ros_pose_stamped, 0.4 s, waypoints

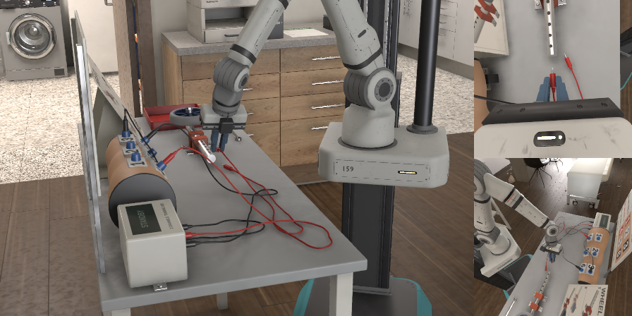R 299 -370 85, -29 -27 -92, -50 86 -9, 11. Base. Camera 1863 97 624, -91 -24 -33, -25 97 -3
pose: {position: {x: 0.2988, y: -0.3697, z: 0.0854}, orientation: {x: 0.244, y: -0.949, z: 0.094, w: 0.177}}
gripper: {position: 0.0112}
base: {forward: 0.0000, left: 0.0000, turn_left: 0.000}

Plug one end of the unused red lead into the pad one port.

pose: {position: {x: 0.3452, y: -0.3816, z: 0.1640}, orientation: {x: 0.134, y: -0.986, z: 0.093, w: -0.047}}
gripper: {position: 0.0001}
base: {forward: 0.0002, left: 0.0000, turn_left: 0.000}
